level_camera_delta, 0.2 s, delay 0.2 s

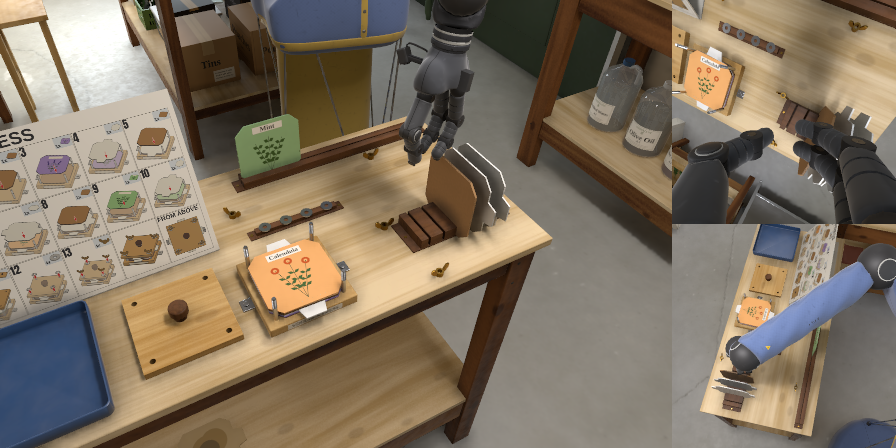R 149 580 773, -13 98 -16, 65 21 73, 26, tips 0 -25 177, 15 23 178, -15 23 178. Base. Camera 1626, 0 70 71, 100 0 0

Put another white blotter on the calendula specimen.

R587495529504542497499t500501500i500499500m500500500 B500500500
